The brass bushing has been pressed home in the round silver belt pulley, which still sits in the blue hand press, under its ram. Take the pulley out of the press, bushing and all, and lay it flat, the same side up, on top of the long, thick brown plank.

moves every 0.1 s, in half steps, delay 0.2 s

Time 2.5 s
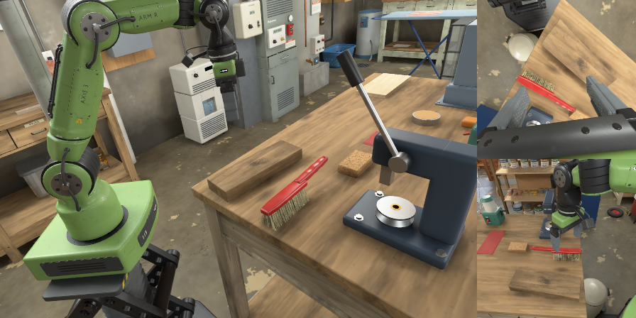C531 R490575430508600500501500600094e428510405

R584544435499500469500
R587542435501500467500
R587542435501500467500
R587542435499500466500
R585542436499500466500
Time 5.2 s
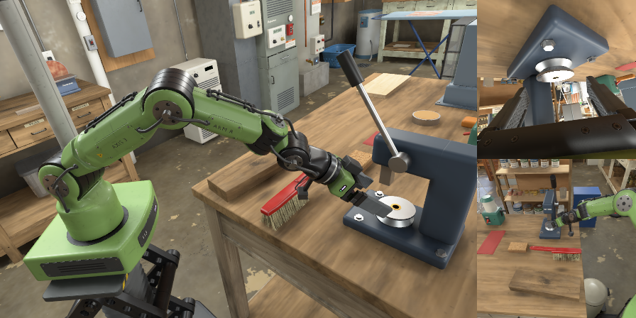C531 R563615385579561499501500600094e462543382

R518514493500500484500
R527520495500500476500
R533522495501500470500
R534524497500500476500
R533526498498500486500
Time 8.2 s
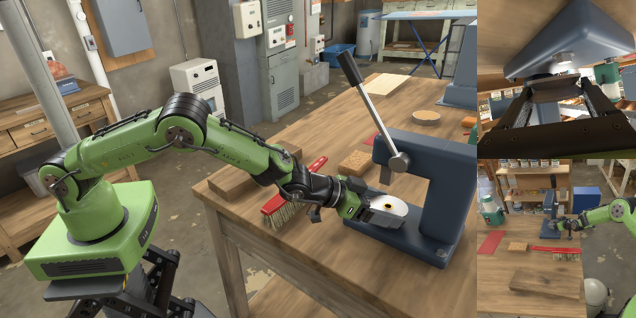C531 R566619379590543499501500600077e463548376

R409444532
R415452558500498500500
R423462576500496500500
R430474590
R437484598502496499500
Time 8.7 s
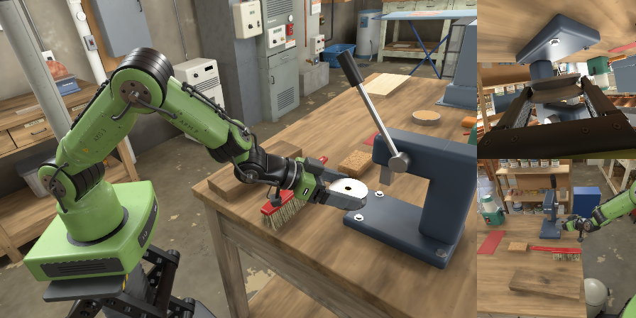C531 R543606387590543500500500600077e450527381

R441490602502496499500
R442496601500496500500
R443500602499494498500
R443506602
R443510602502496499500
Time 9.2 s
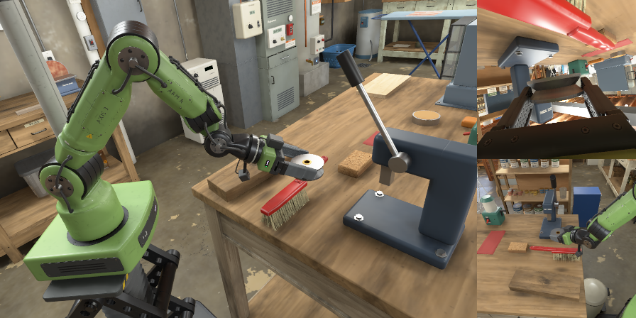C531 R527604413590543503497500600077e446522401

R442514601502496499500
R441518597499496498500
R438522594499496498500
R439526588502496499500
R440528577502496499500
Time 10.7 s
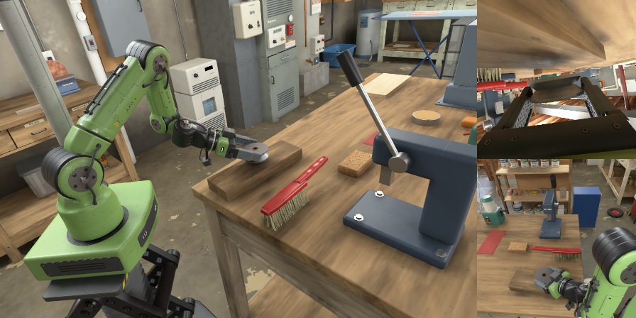C531 R499618456590542509490500600077e435539449

R497512497
R497510497
R497504497
hold
hold
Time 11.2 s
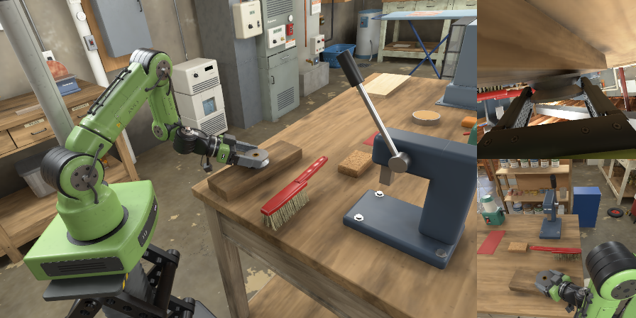C531 R499623456590542509490500600077e435543452

R497500497500500500517
hold
hold
hold
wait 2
R496488498
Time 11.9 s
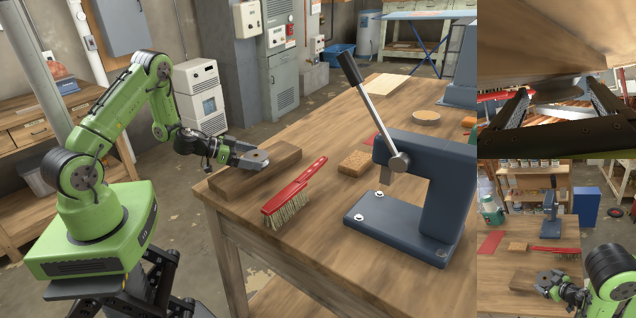C531 R499623456590542509490500600094e435543452

R493474498
R490456498
R487438498
R486426496
R486418496
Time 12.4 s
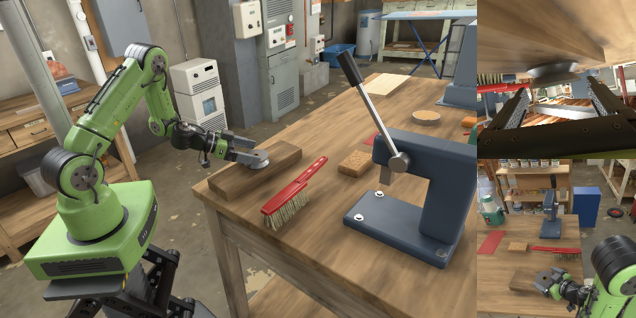C531 R498615456590542509490500600094e432535448

R486424496
R489442496
R493462498
hold
R499494498
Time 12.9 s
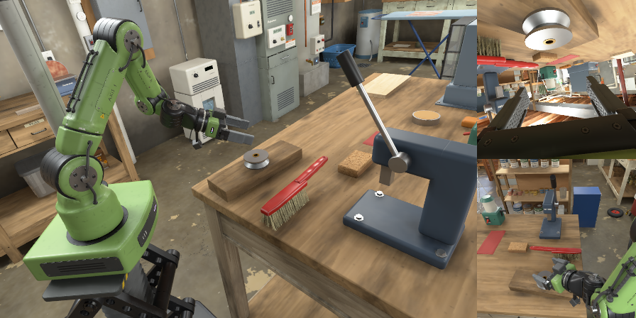C531 R495599455590542509490500600094e425520437

hold
hold
hold
hold
hold
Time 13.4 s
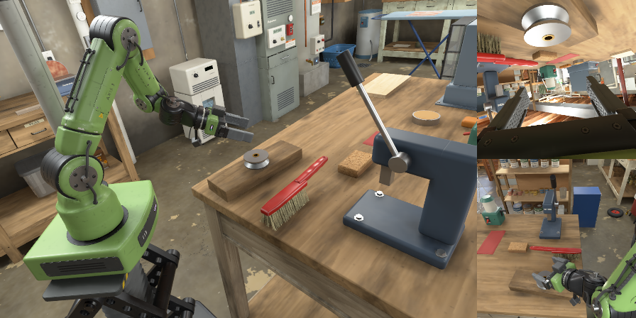C531 R495598455590542509490500600094e425520436

hold
hold
hold
hold
hold
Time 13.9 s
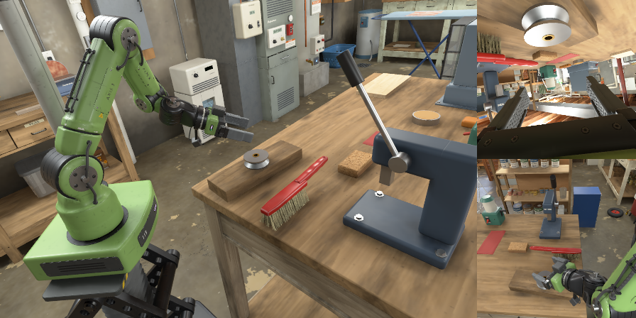C531 R495598455590542509490500600094e425520436

done
